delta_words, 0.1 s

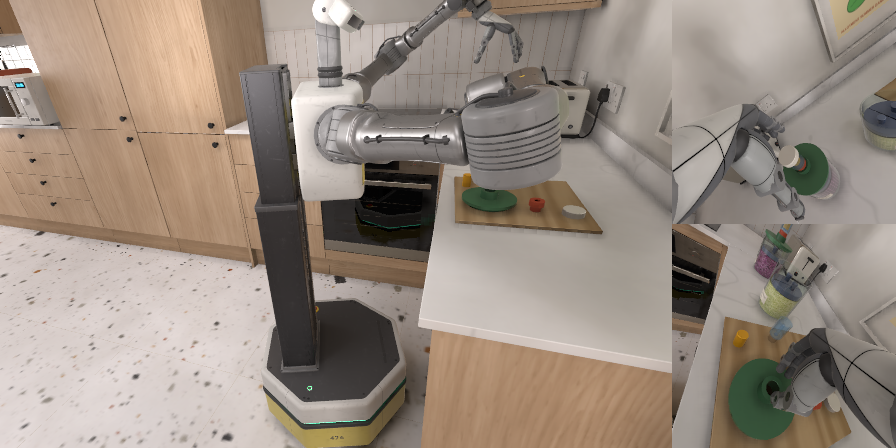R 367 335 821, 0 100 0, 77 0 64, 29, tips 15 28 134, 25 73 135, 7 73 135, -11 43 71. L 540 107 1322, 0 100 0, -95 0 31, 104, tips 9 10 133, 25 -112 135, 6 -113 135, -11 -113 131. Base. Camera 1311, -3 47 88, 100 6 0

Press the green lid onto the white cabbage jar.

R down 3 away 1 open 19t498489500i500511501m500511501r500500500 L right 0
